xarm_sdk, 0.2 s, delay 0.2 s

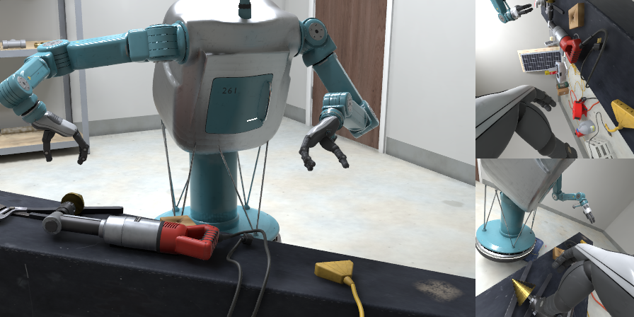R 238 -537 628, -24 8 -97, 41 91 -3, 66, tips 15 6 125, 21 87 125, 4 88 125. L 614 33 632, 81 -10 -58, 6 99 -8, 85, tips 15 3 124, 21 -96 125, 4 -97 125. Camera 1962 -900 1101, -86 43 -27, 45 89 0
right.set_servo_cartesian([238.1, -537.3, 628.3, -178.3, -14.8, 155.1])
right.set_gripper_position(586)
right.move_thumb(14.9, 6.1, 124.7)
right.move_index(21.2, 87.1, 125.3)
right.move_middle(3.7, 87.6, 125.3)
left.set_servo_cartesian([613.8, 33.5, 631.9, -171.7, 54.1, -177.0])
left.set_gripper_position(749)
left.move_thumb(14.8, 3.1, 124.0)
left.move_index(21.2, -96.2, 125.1)
left.move_middle(4.4, -96.8, 125.2)

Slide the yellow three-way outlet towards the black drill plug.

right.set_servo_cartesian([238.3, -537.2, 628.3, -178.4, -14.9, 155.2])
right.set_gripper_position(581)
right.move_thumb(14.3, 6.0, 123.9)
right.move_index(21.2, 87.3, 125.3)
right.move_middle(4.2, 87.7, 124.6)
left.set_servo_cartesian([613.8, 33.4, 631.9, -171.7, 54.0, -177.0])
left.set_gripper_position(850)
left.move_thumb(14.3, 16.6, 120.5)
left.move_index(21.2, -112.0, 118.6)
left.move_middle(4.4, -107.3, 121.7)
